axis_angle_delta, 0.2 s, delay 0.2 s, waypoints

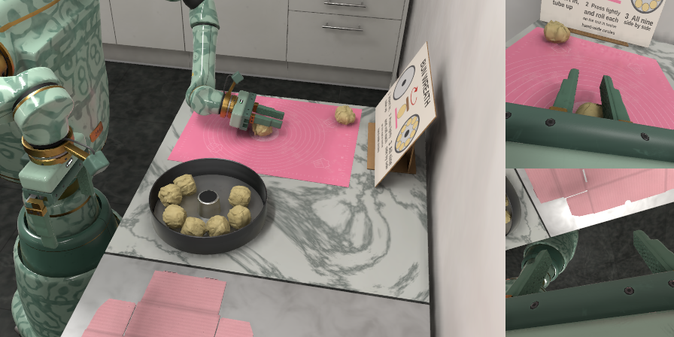R 342 -418 308, 0 0 -100, 0 -100 0, 110. L 523 281 41, 97 9 -21, 9 -100 0, 30. Base. Camera 794 -999 964, -20 74 -64, 97 26 0

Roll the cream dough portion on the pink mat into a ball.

right position: 0.0 0.1 0.0; rotation: -0.82 0.48 -0.32 0.5
left position: -0.8 -7.7 0.2; rotation: -0.04 1.00 0.05 0.7
base: 0.0 0.0 0.0
